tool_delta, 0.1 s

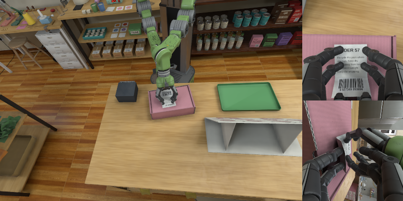R -19 711 544, 11 32 -94, 4 -95 -31, 31, tips 18 -26 147, 18 21 146, -18 20 147, -18 -26 147. L -12 731 480, 4 90 -44, -100 0 -9, 35, tips 19 26 147, 18 -25 147, -18 -26 146, -18 25 146. Base. Camera 829, -12 83 55, 99 14 0

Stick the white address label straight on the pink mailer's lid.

R499500497500512496497t500503499i500498500m500499500r500503498 L495499510500499500501t500500500i500500500m500500501r500501500 B500500500
